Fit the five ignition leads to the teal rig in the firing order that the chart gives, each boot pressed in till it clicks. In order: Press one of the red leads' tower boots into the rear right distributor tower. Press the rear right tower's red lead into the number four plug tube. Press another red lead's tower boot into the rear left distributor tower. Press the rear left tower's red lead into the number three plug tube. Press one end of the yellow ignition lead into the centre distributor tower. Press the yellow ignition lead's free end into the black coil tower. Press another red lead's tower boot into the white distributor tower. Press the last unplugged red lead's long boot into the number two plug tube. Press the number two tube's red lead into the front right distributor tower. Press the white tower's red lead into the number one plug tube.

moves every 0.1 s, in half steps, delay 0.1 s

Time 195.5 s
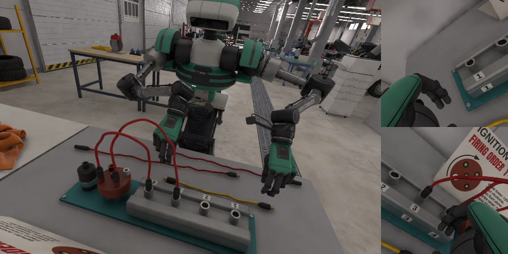C529 R494597373495600501471500404033t515523624i524570625m506571626r490540566l479539560e441565453 L572601354499600500520501598032t515477624i524430625m506430625r490460566l478461559e638539435

R516558514504494516500 L547536507496510476500
R511548510502496510500 L534536506496506483500
R503534505501498506500 L517530502498502490500
R501522504 L506524500
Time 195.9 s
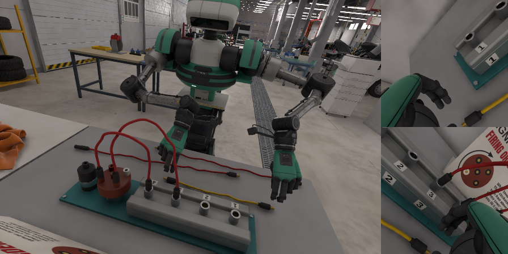C529 R496609376485599504475500403033t515523624i524570625m506571626r490540566l479539560e444568453 L581608355514599496526500597032t515477624i524430625m506430625r490460566l478461559e640539438

R500510502
L500504502
R500500500
hold
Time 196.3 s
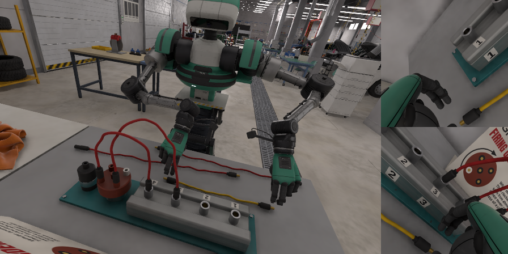C529 R497611376484599504475500403033t515523624i524570625m506571626r490540566l479539560e445569454 L582610355515599496526500597032t515477624i524430625m506430625r490460566l478461559e640539438

R500500500 L498500500
R500508500 L496508501
R501520498 L493518504
R503536497 L485532508
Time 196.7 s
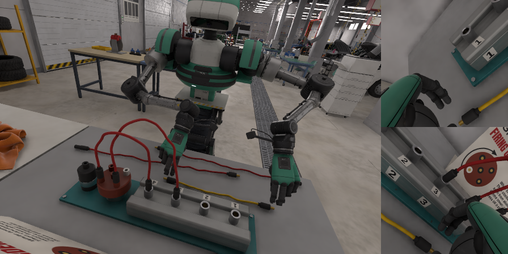C529 R496612376484599504475500403033t515523624i524570625m506571626r490540566l479539560e445569454 L581612355515599496526500597032t515477624i524430625m506430625r490460566l478461559e640540438

R503546497500502500500 L482540509
R501548498 L485542506
R500544498e505508503 L493540504
R498536499 L499534502
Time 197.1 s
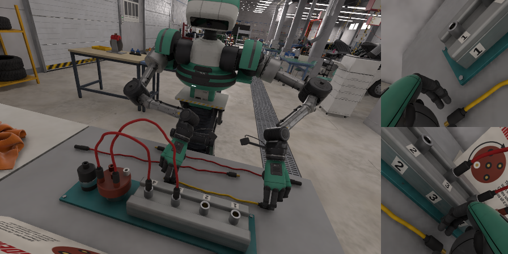C529 R497621376484599504474500403033t515523624i524570625m506571626r490540566l479539560e447572455 L578620357515599496526500597032t515477624i524430625m506430625r490460566l478461559e638543436

R496530501 L502530501
R496522501 L502522500
R497518503 L502514500
hold
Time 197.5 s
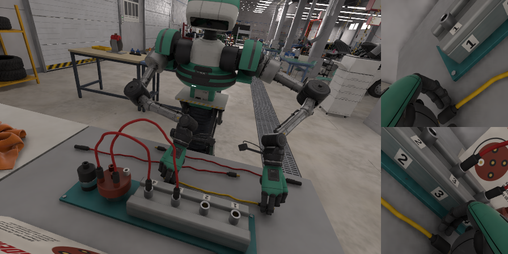C529 R497625375484599503474499403032t515523624i523569625m506571626r490540566l479539560e447573455 L579625357515599496526500597032t515477624i524430625m506430625r490460566l478461559e637546436

Ri500502501
hold
Ri501502501
Rt500502501i501500501m500497500 Lt500498500i500503500m500503500
R497514503t500508501i501494501m500491500 Lt500492500i500508500m500508500
R497510503t500512500i500489501m500488500 Lt500489500i500512500m500512500
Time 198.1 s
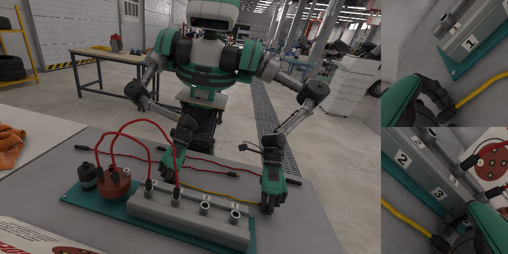C529 R497625375485599502474498403031t515523625i523569625m506569626r490540566l479539560e447573456 L579625357514599496526501597029t515476624i524431625m506432625r490460566l478461559e637546436

Rt501511497i499494499m500495498 Lt500490500i500506500m500505500
Rt503527490i498483495m500487494r500500498l500500498 Lt500497500i500506500m500505500
Rt504539480i497477490m499480489r500500497 Lt501486495i499507497m500508496r500500499
Rt505540478i497477490m499477488r500500497l501500497 Lt503470487i497516494m499516492r500500497l501500497
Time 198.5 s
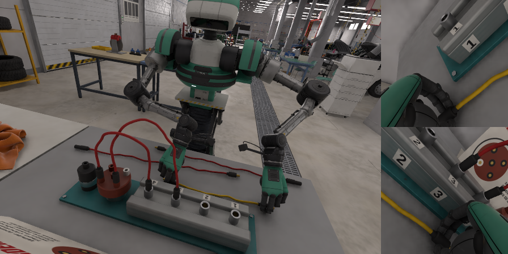C529 R496625375484599502474498403013t516534623i524563625m506562625r490540565l479539559e447573455 L579625357514599496526501597015t515469625i524438626m506439626r490460566l478461559e637546436

Ri496478491r500500497 L500504500t505461479i496520491m499520489
Rr500500497l501501497 Lt505461479m499520489r500500497
Rm501479489r500500497 Lt506460477i497523490m500522488r500500497l501500498
Rt504540478r500500497l500500498 Lt505460478r500500497l501500498
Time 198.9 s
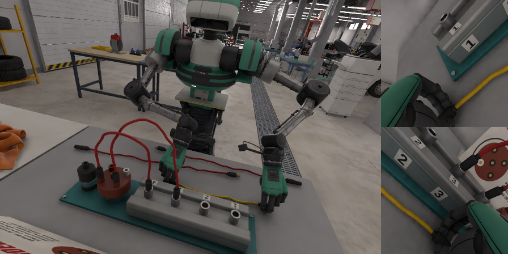C529 R497625375484599503475498403012t516534624i522562625m504560624r490540561l480539555e447573455 L579625357514599496526500597012t515466624i523439625m506440625r490460563l479461556e637546436

Rt503539478r500500497l500500498 Lt505462480i496522491m499521489r500500497l500500498
Lt504464481i495519492m498520489r500500497l500500498
Rt502537480i498480492m499480490r500501498l500501498 Lt504467484i497518493m500518491l500500498
Lt503469486i500518493m499516492r500499498l500499498
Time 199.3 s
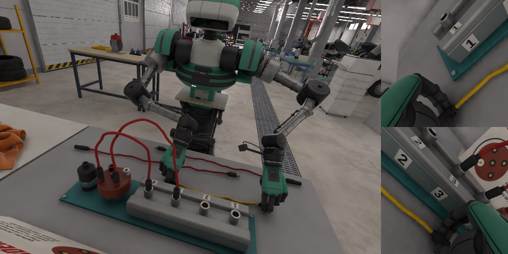C529 R497625375484599503475499403012t516534624i522562625m506560625r491540558l479540553e447573456 L579625357515599496526500597012t516467624i522440625m509441625r491460559l479461553e637546436

Rt502536481i499480492m500481490l500501499 Lt502470487i498515495m495515493
Rr499501499l500501499 Lt502472488i498513495m496514493r499499499
R499506502504500499500 L500500500500500502500t502474490m499513494r499499499l500499499
R503500503503500495500t502535482i497482493r499501499l500501499 L500494500501500506500t502475490i499512495
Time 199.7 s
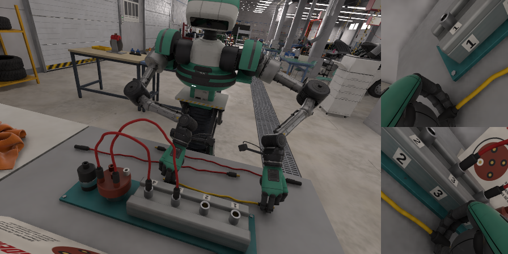C529 R496625375484599503474499403012t516534624i524561625m508561625r490541557l479541551e447573456 L579625357514599496526500597012t515468624i523440625m506440625r490459557l479460552e637546436

R503488503499500488500i496484494m497481490r500502499 L498482500503502512500t502477492i499511496m500511495r500499499l500499499
R502472501495500481500t502534484 L498466500505502519500t501481493i499509497m499510495r500499499
R500460502493500473500t501527488i498488496m497484493 L498458500507500527500t501480493r500498499
R500454502492500469500t500523491i499490497m498487494 L498454500508500533500t502479492
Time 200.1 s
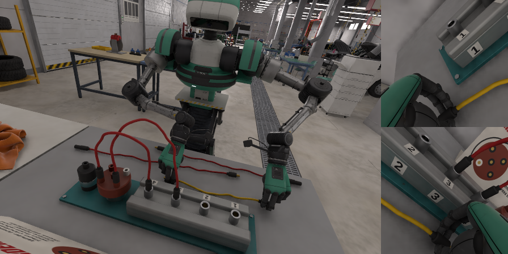C529 R497622375494600501474500403012t515534624i523561625m507561625r490543556l478542551e444573457 L578621357504600499526500596013t515468624i524440625m506440625r490458556l478458551e639543437

R498456500491500465500t501523491 L496456501509500535500t502476491i498511496m499512494
R498460500491500463500e462500528 L495460503509500537500t503474490i498512496m499513494
R493464504491500465500 L485464506509498535500t504473489m499514493
R482464509492502467500t502525490m499485493 L471466509506492533500
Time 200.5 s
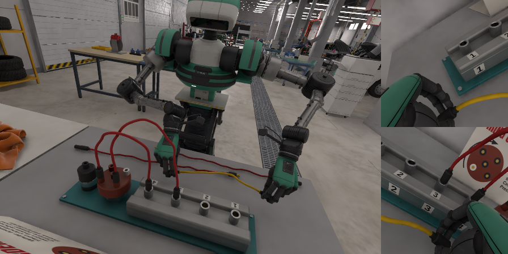C529 R498613375519598494474499403013t514533624i524561625m506561625r490543556l478542551e437574463 L576612357480598505526500597012t514468624i524440625m506440625r490457556l478458551e642538441

R468462512492504467500t503526489i498489496 L452470514506486533500
R455458518492506469500 L437470520506482531500i497513495
R448456522492506469500t503527489 L428470525504480532500
R446456522490506469500t503529488i498488496m499484492 L424468526504478530500m500514494
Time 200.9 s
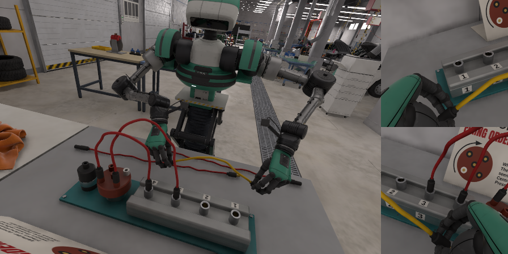C529 R491604378540591487471500404013t514533624i523561625m506561625r490543556l478542551e428574472 L565605361457590506515501599012t515468624i524440625m505440625r490457556l478458551e643536443

R446456522491508471500t504533485i498486495m499482491 L422468526502478531500t504474490
R446456524491508471500t505536481i498484493m499480489e452476562 L420470527500478531500
R444458523491506471500t505537481i498482493m499479489 L420470527500476531500t503474490m500513494e491516488
R443460521491506471500t505537480 L420472527499476529500t503475490i499512496
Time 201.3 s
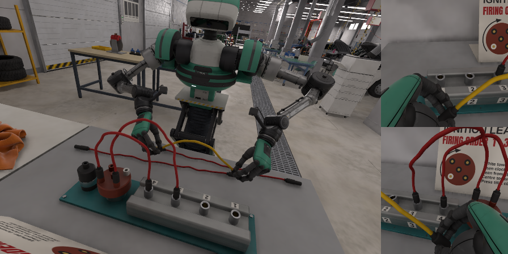C529 R481595383557579478466499406012t514534624i524561625m506561625r490543556l478542551e417571486 L548599366438579499500501600012t515468624i523440625m505440625r490457556l478458551e643538442

R441464519491508473500t504534483i497485494m498480489 L414472526497476528500
R438470516492508477500t503528488i497491497m494483492 L410476527496474524500
R435476512494508483500t504526489i498492497m496484492 L403478525497472519500t502476491i498511496m500512494
R430484508495508487500t504523491m500486494 L399480524496470517500t503473489i497513495m500513493
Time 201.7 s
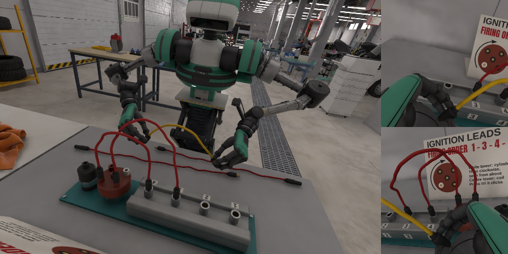C529 R469587386568567470460500408013t514533624i524561625m505561625r490543556l478542551e410564498 L530593372427567486482501598012t515468624i524440625m505440625r490457556l478458551e638546438

R427488506496508491500t503523491m501487494 L393484525497470513500t503471488i497514495m500515493e408596453
R427490504496510491500t502524491i498490497 L393484525497468511500t504468486i497516494m500516492e388594456
R427490504496510491500t502525490m500486493 L391484526494468510500e371590463
R427492506496510491500t502526489i498489496 L391486526494470510500e359580472
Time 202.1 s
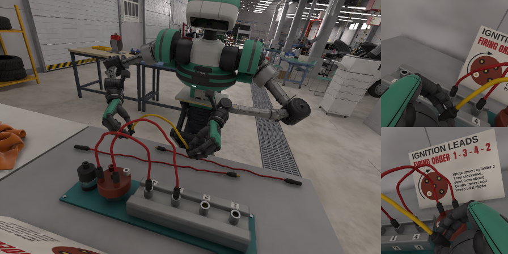C529 R454584387571561463454499411013t515533624i524562625m507561625r490543556l478542551e405557507 L508589376426559468461500592012t515468624i523440625m506440625r490457556l478458551e621565429

R427490504496510491500m499485493 L391488526494470510500t503469486i498515494e350566480
R428490500496510491500 L392486521494470510500t503473489i498513495m499514493e345548490
R433494486496508491500m498485492 L393488511494468510500t503472489e345530498
R439498470494508491500 L396492496494468508500t503474490e348512504
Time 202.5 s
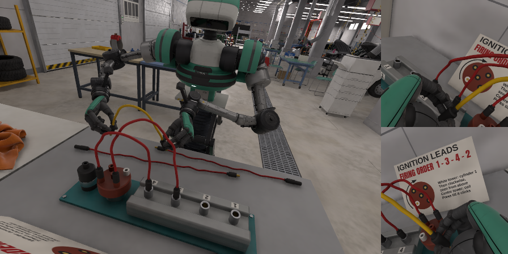C529 R439582387571555456448500415013t515533624i524561625m507561625r490543556l478542551e402549512 L486585380431552450442500581012t515468624i524440625m507440625r490457556l478458551e591579425

R444502452493510489500t502527488 L399500478493470506500t502478491i499511496m499512494e357496508
R451506436493510489500t503530486i498487495m500484492 L405504460493472506500t502476491e367482511
R459512430494508491500t504535482i497484494m500482490 L417512451495474505500t503474489i498512495m498513493e386466506
R471518435496506493500t504539479i497482493m500479489 L433516449495480505500t503471488i497513495m498515493e408452495
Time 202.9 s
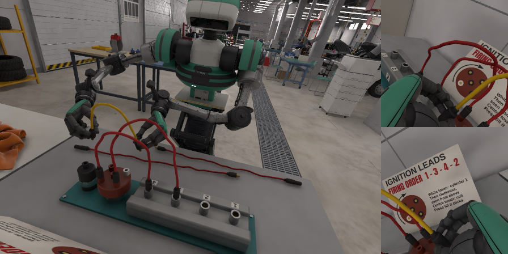C529 R427582376572547450443500418013t515534624i524562625m505561624r490543556l478542551e404555507 L466585373441546434425500567012t515468624i525440625m507440625r490457556l478458551e561579427

R481520449497504495500t505540478i497480492m501479488 L453516454497488503500e437452487
R492516467 L475514465t504468486i497516494m499516492e464464489
R497510482t503537480i496482493m498479489 L488510478t504468485m499517491e484480494
Rt503536481i496485494m497480489
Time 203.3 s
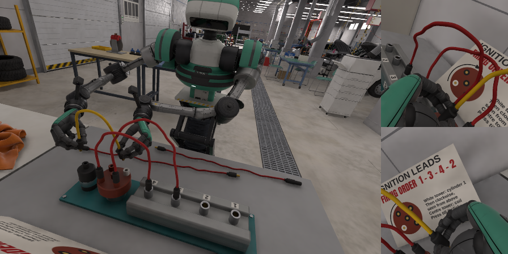C529 R423586367573544447441500419012t516534624i526561625m508561625r490543556l478542551e409563497 L457588365446543428420500560012t515467624i523440625m505440625r490457556l478458551e546570426

Rt501530487i497488496m497483492 Lt502475490i498513495m500513493
Rt501524491i498490497m501486494 Lt502478492i499512495m500512494
Rt501524490i498488496m504488494 Li499512496
Rt500524490 Lt501479492i498511496
